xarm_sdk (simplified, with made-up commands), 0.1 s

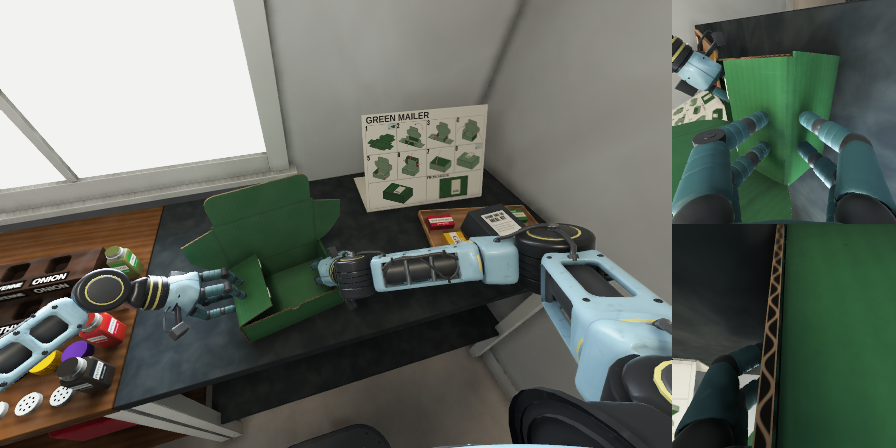R 506 -99 38, 66 9 -75, -18 98 -4, 3, tips 18 -8 128, 19 11 127, -19 10 129, -19 -9 129. L 450 127 89, 13 -74 -66, -12 65 -75, 30, tips 19 23 131, 19 -23 131, -19 -23 131, -19 23 131. Base. Head -15 47. Camera 126 -19 612, 66 -18 -73, -26 -97 0
right.set_servo_cartesian([506.4, -99.3, 37.5, -177.0, 41.5, -167.9])
right.set_gripper_position(23)
right.move_thumb(18.2, -7.9, 128.4)
right.move_index(18.6, 11.3, 127.4)
right.move_middle(-18.6, 9.9, 129.1)
right.move_ring(-18.6, -8.7, 129.4)
left.set_servo_cartesian([449.9, 127.3, 88.6, -131.5, 0.0, -169.9])
left.set_gripper_position(229)
left.move_thumb(18.6, 23.0, 131.2)
left.move_index(18.6, -23.3, 131.0)
left.move_middle(-18.6, -23.1, 130.9)
left.move_ring(-18.6, 22.9, 131.0)
base.move(0.0, 0.0, 0.0)
head.move(-14.9, 47.0)

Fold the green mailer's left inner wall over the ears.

right.set_servo_cartesian([508.2, -99.6, 30.2, -177.0, 43.2, -168.0])
right.set_gripper_position(0)
right.move_thumb(18.2, 10.1, 118.0)
right.move_index(18.6, -11.6, 113.8)
right.move_middle(-18.6, -20.8, 108.3)
right.move_ring(-18.6, 23.4, 107.6)
left.set_servo_cartesian([453.7, 123.6, 79.6, -139.7, -0.1, -169.4])
left.set_gripper_position(231)
left.move_thumb(18.6, 22.6, 130.6)
left.move_index(18.6, -24.1, 131.7)
left.move_middle(-18.6, -23.0, 131.2)
left.move_ring(-18.6, 22.2, 130.8)
base.move(0.0, -0.1, 0.0)
